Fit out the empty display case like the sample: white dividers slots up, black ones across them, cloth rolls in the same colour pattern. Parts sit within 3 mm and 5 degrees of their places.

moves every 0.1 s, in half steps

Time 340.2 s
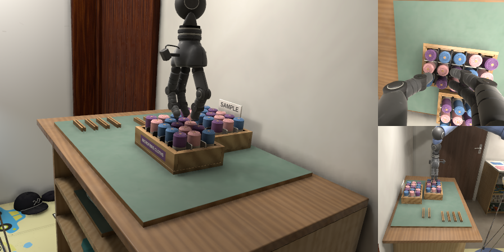C516 R504552456505599491451510587037t500470676i515530678m485529678e487425365

R515498511502590499500e502494516
R517500510502592499500e499488513
R521502509502594499500e501500509
R525502511502588499500e501502509
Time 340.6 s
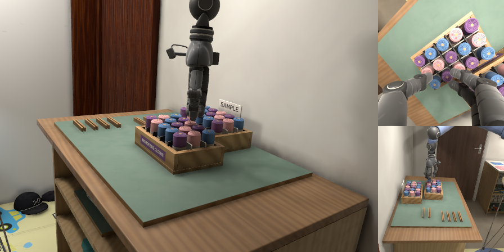C516 R508552458498600491521509597037t500470676i515530678m485529678e488424369

R531508512502574499500e500494514
R530512515502554499500e503502518
R517520510500524500500
R506522505
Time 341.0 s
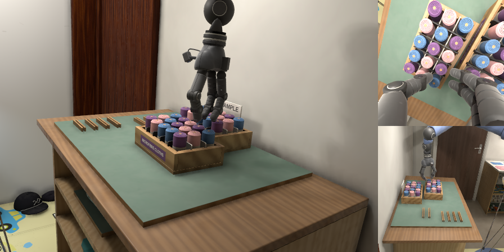C516 R514555461494600493557509581037t500470676i515530678m485529678e488425372

hold
hold
R496500501
hold
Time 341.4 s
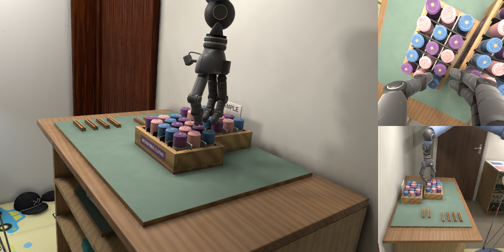C516 R515556461495600493557509582037t500470676i515530678m485529678e489426372

hold
R496506498499496498500
R493510493500494497500
R492512496
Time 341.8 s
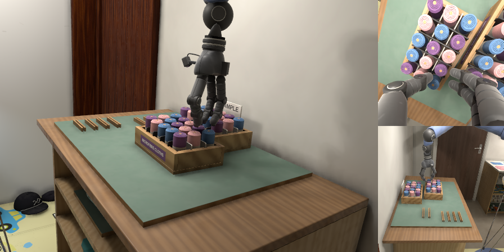C516 R514557460496600493555508583037t500470676i515530678m485529678e489426371

R496514498500498500500
R498516501
R498516501
R498514501
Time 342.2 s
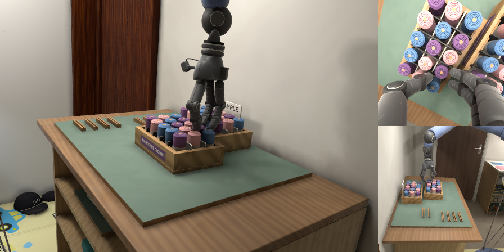C516 R514561460496600493554508583037t500470676i515530678m485529678e489428372

R498510501
R497508502
R497506502
hold
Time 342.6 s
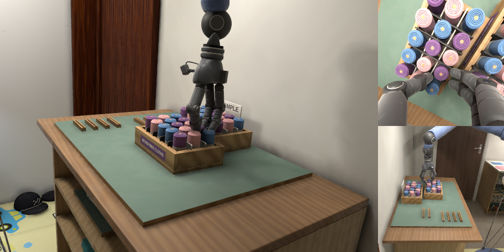C516 R514562460496600493554508583037t500470676i515530678m485529678e490430372

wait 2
Rt500504500i500496500m500496500
hold
Rt500504500i500496500m500496500
Rt500500501i500500501m500500501
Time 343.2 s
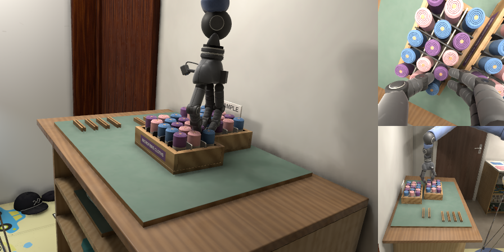C516 R514562460496600493554508583030t500473676i515526678m485526678e490430372

Rt500502500i500498500m500498500
Rt500506499i500495499m500495499
Rt500509497i500493498m500493498
Rt500506498m500496499
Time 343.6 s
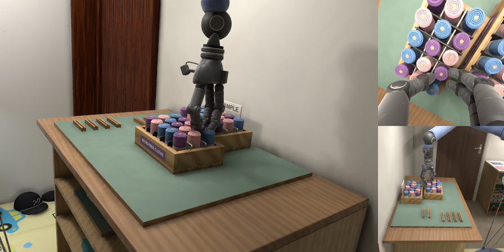C516 R514562460496600493554508583025t500476676i515526678m485522677e490430372

Rt500505498i500493498m500497499
Ri500492498
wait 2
R497496500
R497494500t500505499m500499500
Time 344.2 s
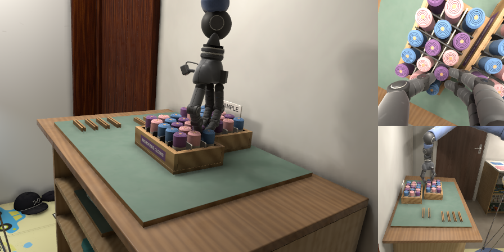C516 R514562460496600493554508583023t500477676i515526678m485519676e489430372

R498496501
R501498502
R501502502
R498506501t500504499i500493498
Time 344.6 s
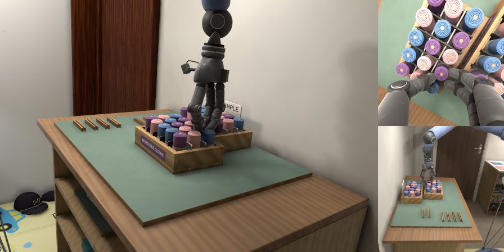C516 R515562460496600493554508583023t500477676i515526678m485518676e489429372

Rt500503499i500494498m500501500
R497504502i500494499m500502501
Rt500502500i500495499
hold
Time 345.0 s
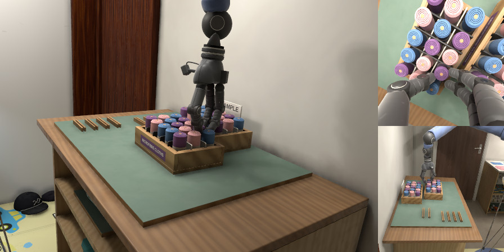C516 R514562460496600493554508583024t500476676i515526678m485520677e490430372

R497502500
Rt500502499m500501500
Rt500501499i500497499
Rt500501500i500499500
Rt500499500i500501500
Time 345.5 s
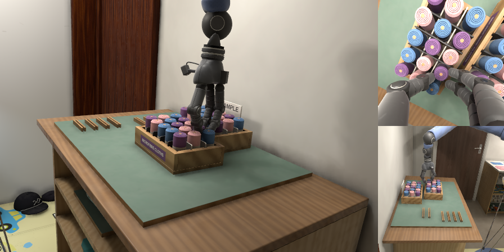C516 R514562460496600493554508583026t500475677i515526678m485521677e490430372

Rt500498500i500503500m500502500
Rt500497500i500504500m500503500
Rt500496500i500505500m500505500
Rt500496500i500502500m500506500
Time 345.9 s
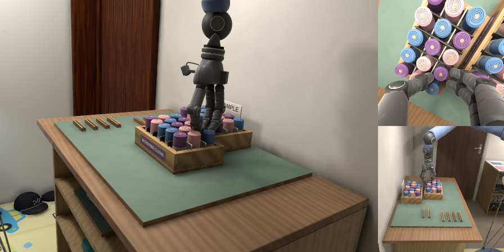C516 R514563460496600493554508583033t500471677i515530678m485524677e490430372

Rm500505501
Ri500499500m500504501
hold
hold
R498492501
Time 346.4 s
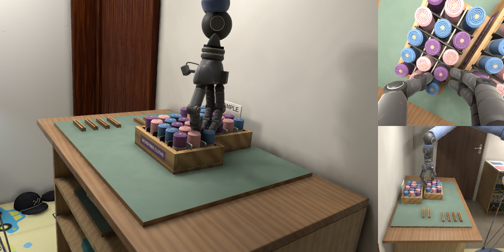C516 R514562460496600493554508583037t500469677i515530678m485529678e490430372

R498486501
R497482502e497484502
R496480501e496480501
R498480501
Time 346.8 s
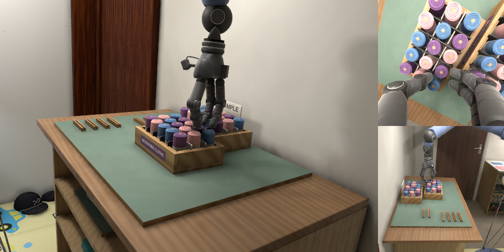C516 R514558460496600493554508584037t500469677i515530678m485529678e489427372

R498482501
R498490501
hold
hold
hold
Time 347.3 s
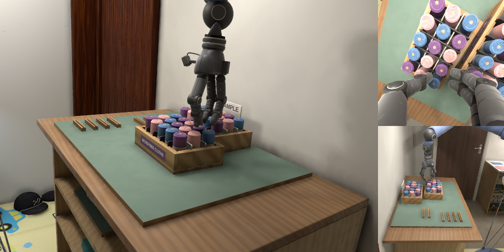C516 R514556460496600493554508583037t500469677i515530678m485529678e488426371

hold
R488486501507504495500t500497500i500503500m500504500
R477474499515508490500
R468476496520510486500t500497500m500503500
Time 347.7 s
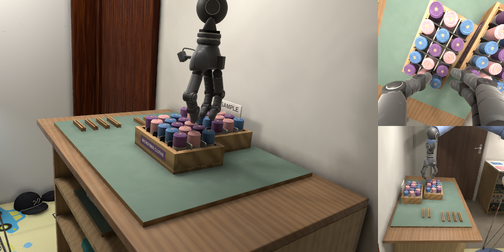C516 R512553460501600500558500582043t500467677i515532678m485532678e487425364

R460484496523510484500
R456490500524510483500
R454494501521508485500e479510426
R465506503511504492500
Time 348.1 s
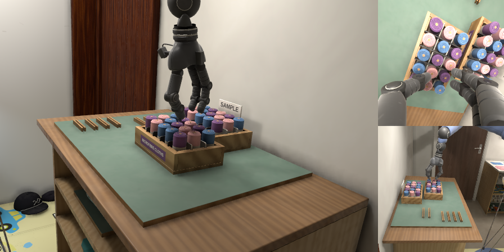C516 R503551459513598515562480576044t500466677i515533678m485533678e483427347

R482514503504502499500
R492514503
hold
hold
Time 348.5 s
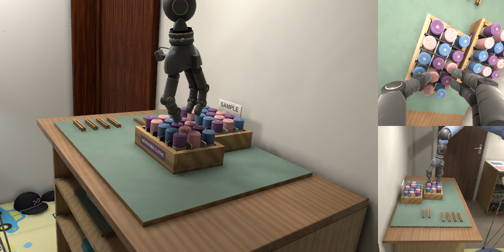C516 R502553460513598516563479575044t500466677i515533678m485533678e483429346

hold
hold
hold
R498508501499498498500
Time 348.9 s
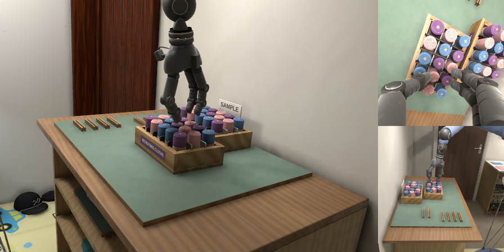C516 R502553460513598516562479575044t500466677i515533678m485533678e483429346

R497516500
R497518500
R500514500
R501508502
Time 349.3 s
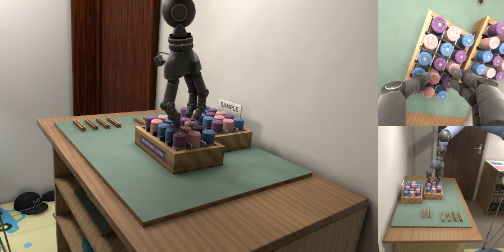C516 R502556459513598516562479576044t500466677i515533678m485533678e484431346

R500504503
R498504501
R498504501
hold
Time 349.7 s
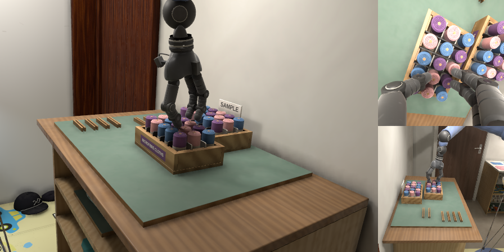C516 R502557459513598516562479576043t500467676i515533678m485533678e484431346

R498504501
R501502502
hold
R498502501
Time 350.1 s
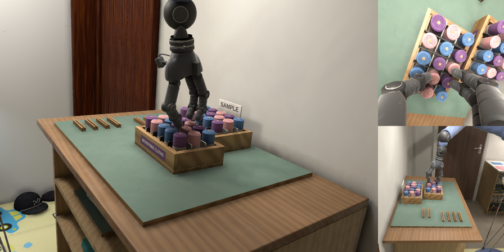C516 R503557459513598516562479576044t500466676i515533678m485533678e484432347

R498502501
R500502503
hold
hold
R500502500t500499501
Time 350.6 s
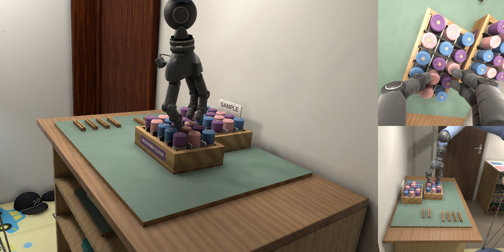C516 R503557460513598516562480576044t500466676i515533678m485533678e484432347

hold
hold
R500502503t500499500
hold
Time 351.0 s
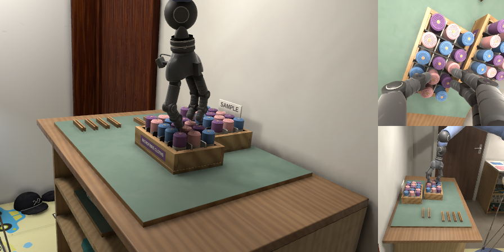C516 R503557460513598516562480576044t500466677i515533678m485533678e484432347

hold
Rt500499500
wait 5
R496500501
hold
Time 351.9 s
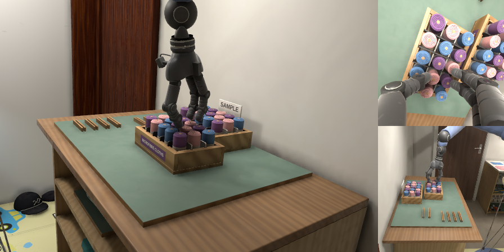C516 R503557460513598516562480576044t500466677i515533678m485533678e484432347

R498500501
R498498501
R497496502
R496494501
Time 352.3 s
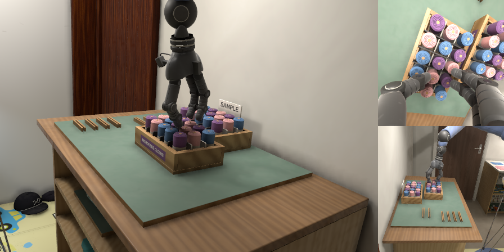C516 R503556460513598516562479576045t500465677i515533678m485533678e484431347

R496490501t500501500
R493484500e494482492
R491482501
R491488501
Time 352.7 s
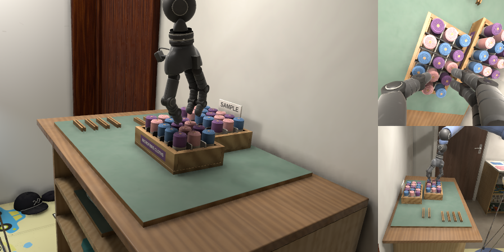C516 R502553459514598516562479576044t500466677i515533678m485533678e483429346

hold
R498502501
hold
hold
hold
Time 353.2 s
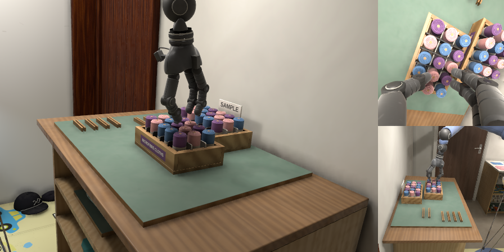C516 R502553459513598516562479576044t500466677i515533678m485533678e483429346

R498478501498502501500
R500456500493504505500
R500436497489508508500e493446522
R502424496485512513500
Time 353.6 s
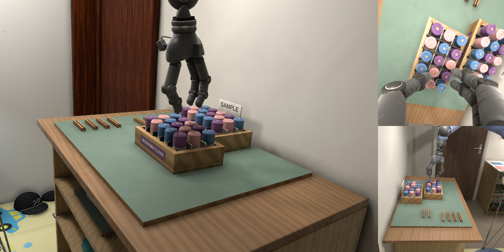C516 R502544459510599511565485575044t500466677i515533678m485533678e482422348

R505422497483512514500
R504428495485512513500
R502446496490508510500e492460520
R500464497495504506500e489456515
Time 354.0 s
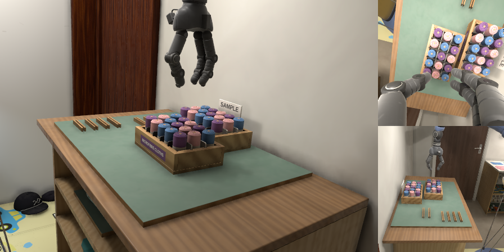C516 R503529457501600501571498570044t500466677i515533678m485533678e481412354

R499484498e491470509
hold
hold
hold
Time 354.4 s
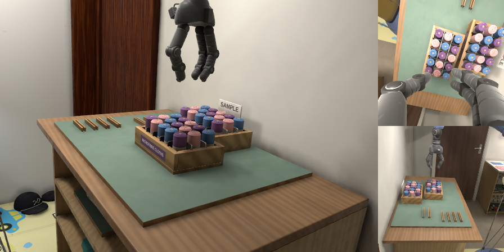C516 R503527457500600501572500569044t500466677i515533678m485533678e480408355

hold
R497500502
hold
hold
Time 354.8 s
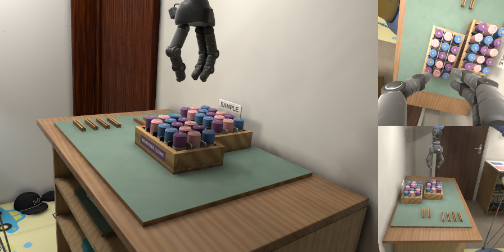C516 R503527457500600500572500569044t500466677i515533678m485533678e480408355

hold
hold
hold
hold
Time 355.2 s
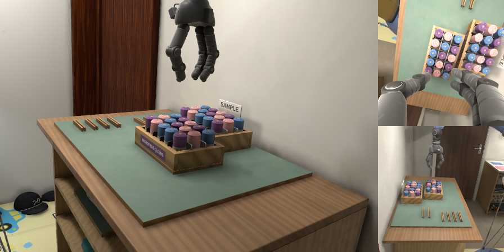C516 R503527457500600500572500569044t500466677i515533678m485533678e480408355

done
